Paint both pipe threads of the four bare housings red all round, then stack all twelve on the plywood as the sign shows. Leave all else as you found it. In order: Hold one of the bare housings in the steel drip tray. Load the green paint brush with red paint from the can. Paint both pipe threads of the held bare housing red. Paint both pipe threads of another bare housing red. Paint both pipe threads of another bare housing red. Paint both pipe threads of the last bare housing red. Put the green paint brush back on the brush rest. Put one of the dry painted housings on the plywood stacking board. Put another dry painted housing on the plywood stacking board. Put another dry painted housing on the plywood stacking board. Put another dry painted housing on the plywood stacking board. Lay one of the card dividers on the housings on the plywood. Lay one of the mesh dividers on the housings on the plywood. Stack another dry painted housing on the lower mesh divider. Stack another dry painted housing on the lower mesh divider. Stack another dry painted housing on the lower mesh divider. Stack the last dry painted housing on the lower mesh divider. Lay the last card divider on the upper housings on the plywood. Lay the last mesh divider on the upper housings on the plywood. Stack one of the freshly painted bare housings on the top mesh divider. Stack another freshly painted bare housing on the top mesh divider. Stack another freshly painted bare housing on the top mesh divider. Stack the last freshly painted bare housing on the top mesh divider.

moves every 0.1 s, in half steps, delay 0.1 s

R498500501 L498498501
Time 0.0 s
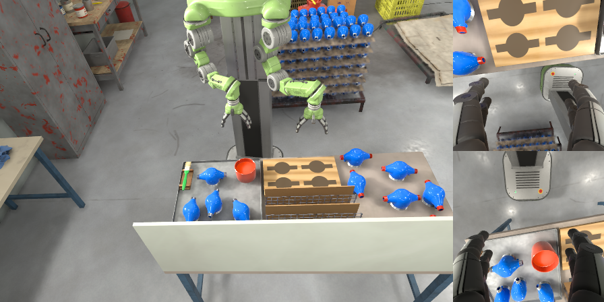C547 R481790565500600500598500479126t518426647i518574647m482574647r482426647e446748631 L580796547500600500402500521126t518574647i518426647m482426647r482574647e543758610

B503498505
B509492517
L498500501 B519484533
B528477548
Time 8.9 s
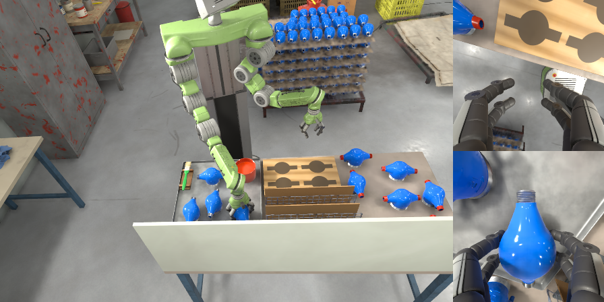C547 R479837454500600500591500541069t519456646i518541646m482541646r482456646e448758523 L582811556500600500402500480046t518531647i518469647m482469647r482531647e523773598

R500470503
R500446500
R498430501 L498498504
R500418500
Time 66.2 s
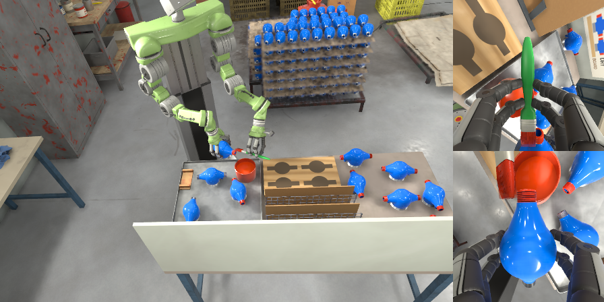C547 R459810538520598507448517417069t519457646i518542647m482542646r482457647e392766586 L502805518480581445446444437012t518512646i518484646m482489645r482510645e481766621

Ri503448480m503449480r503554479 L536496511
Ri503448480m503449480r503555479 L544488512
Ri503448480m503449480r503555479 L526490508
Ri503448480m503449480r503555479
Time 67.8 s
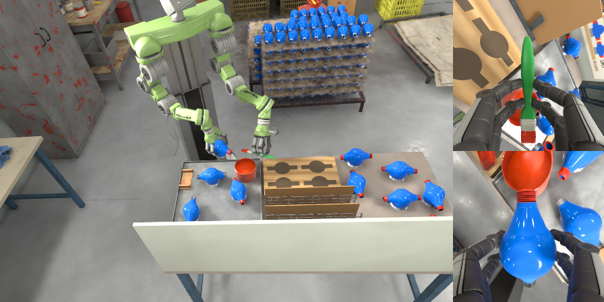C547 R453810542521598507435519426069t519456646i518542646m482541646r482457647e386767592 L509802517486580441438447442012t518512646i518484646m482489645r482510645e481767621

R489496508512558503500i503448480m503449480r503555479 L468494487484514469500
R497496502519588508500i503448480m503449480r503555479 L468496487484514469500
R500496500522602509500i503448480m503449480r503555479 L469496486483512468500
R500496503523604507500i503448480m503449480r503555479 L470498487481512469500
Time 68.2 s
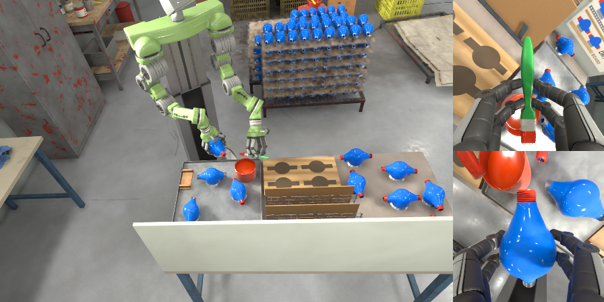C547 R451810544521598507406522475070t519456646i518542646m482541646r482457647e386769593 L502801513499573432420458456012t518512646i518484646m482489645r482510645e477771626

R500496503523604507500i503448480m503449480r503555479 L469498489483512471500
R498494501522604509500i503448480m503449480r503555479 L471506492485512474500
R498494501522604509500i503448480m503449480r503555479 L475522497489510478500
R500496503520604507500i503448480m503449480r503555479 L482538499491506484500
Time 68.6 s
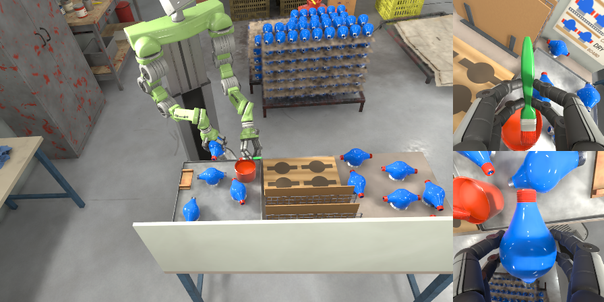C547 R451810544521598507414515550070t519456646i518542646m482541646r482457647e387772592 L497803510506566425410471467012t518512646i518484646m482489645r482510645e474774632

R500496503520604507500i503448480m503449480r503555479 L487552502
R498496501522604509500i503448480m503449480r503555479 L492560506498502497500
R498496501523604507500i503448480m503449480r503555479 L495552506
R500496503523604507500i503448480m503449480r503555479 L496532505500500500500
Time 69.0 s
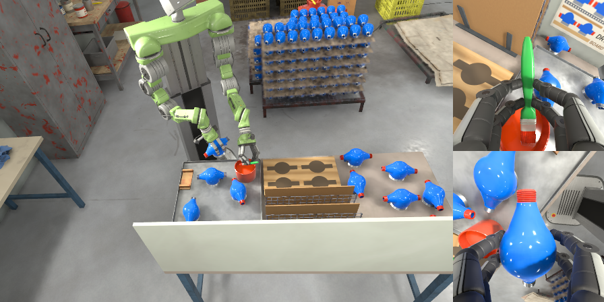C547 R451810544520598507463501593070t519456646i518542646m482541646r482457647e387776591 L495814511507564423409474469012t518512646i518484646m482489645r482510645e473777634

R500496503522604509500i503448480m503449480r503555479 L500498503
R503496500520592507500i503448480m503449480r503555479 L502466499
R509496496512560503500i503448480m503449480r503555479 L503444498
R519494488507532502500i503448480m503449480r503555479 L506438498502500503500
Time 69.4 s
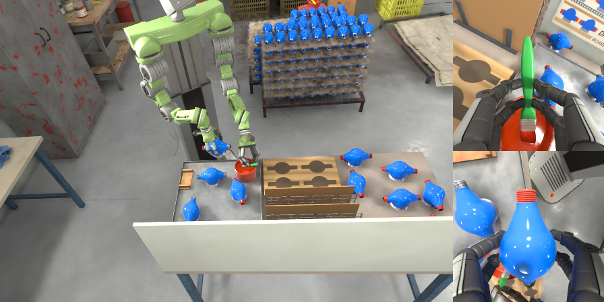C547 R452810543521598507534486593070t519456646i518542647m482541646r482457647e389779589 L495810510507564423409473469012t518512646i518484646m482489645r482510645e473776634

R529494483504522502500i503448480m503449480r503555479 L513442500504496509500
R535496481504522502500i503448480m503449480r503555479 L518456504508494514500
R531496484503520500500i503448480m503449480r503555479 L526474508511490522500
R520494490503514500500i503448480m503449480r503555479 L530488510513488528500
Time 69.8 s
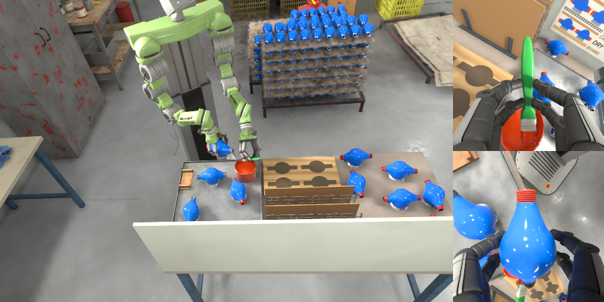C547 R458810539520598507549484586070t519456646i518542647m482541646r482457647e395779584 L499801511504568427413466464012t518512646i518484646m482489645r482511645e475773630

R508494497i503448480m503449480r503555479 L531496514516488531500t501468480i499546468m499544465r499458469
Ri503448480m503449480r503555479 L532500516516488531500i499546468m499544465r499458469
R497496502499500498500i503448480m503449480r503555479 L532500516516486531500
Ri503448480m503449480r503555479 L532502516517486529500
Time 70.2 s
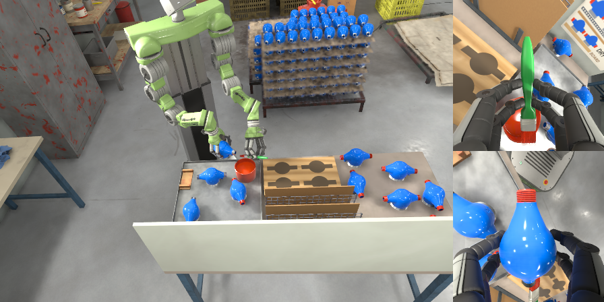C547 R459810538520598507551483584070t519456646i518542647m482541646r482457647e395779583 L505802513496575434424454453012t519512646i518484646m482489645r482511645e479769624

Ri503448480m503449480r503555479 L532502516517486529500
Ri503448480m503449480r503555479 L529502515515488529500
Ri504448480m503449480r503555479 L518502517513490523500
Ri504448480m504449480r503555479 L505502519511492517500
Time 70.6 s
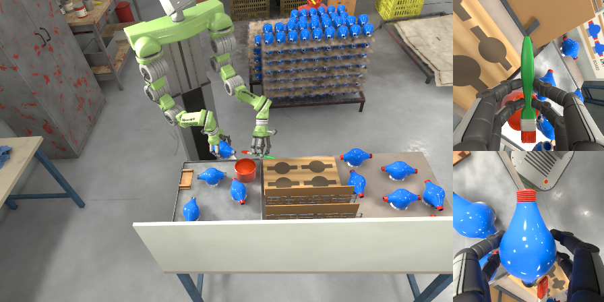C547 R460810538521598507551483584070t519456646i518542647m482541646r482457647e395779583 L511803517484580442441445440012t519512646i518484646m482489645r482511645e483765619

Ri504448480m504449480r503555479 L489502521506494511500
Ri504448480m504449480r503555479 L483502521504498505500
Ri504448480m504449480r504555479 L486500511501500502500
Ri504448480m504449480r504555479
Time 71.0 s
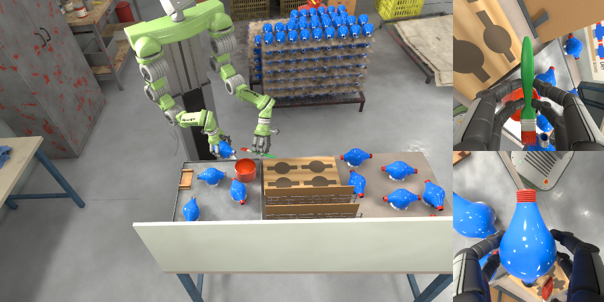C547 R459810539521598507551483584070t519456646i518542647m482541646r482457647e395779584 L509803520481581445446444437012t519512646i518484646m482489645r482511645e482765621

Ri504448480m504449480r504555479
Ri504448480m504449480r504555479
R500496503500502500500i504448480m504449480r504555479 L500498503
Ri504448480m504449480r504555479
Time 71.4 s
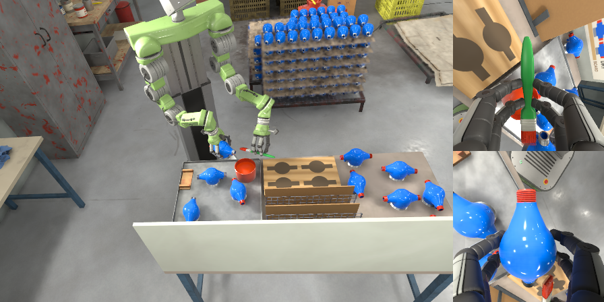C547 R459810538521598507551483584070t519456646i518542647m482541646r482457647e395779583 L509804520481581445446444437012t519512646i518484646m482489645r482511645e483765621

R498494501500500500500i504448480m504449480r504555479
Ri504448480m504449480r504555479
Ri504448480m504449480r504555479
Ri504448480m504449480r504555479
